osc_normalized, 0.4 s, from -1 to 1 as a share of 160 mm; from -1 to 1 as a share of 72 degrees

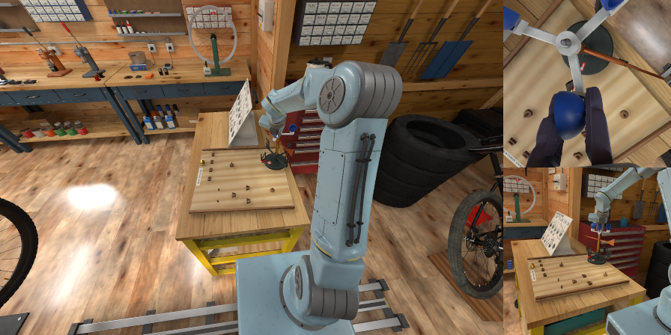R 624 -16 249, 33 -23 -91, -57 -82 0, 18. Base. Camera 19 175 709, 67 -8 -74, -11 -99 0

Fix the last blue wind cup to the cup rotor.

[-0.007, 0.014, -0.053, -0.020, -0.042, -0.013, 0.99, 0.000, 0.000, 0.000]
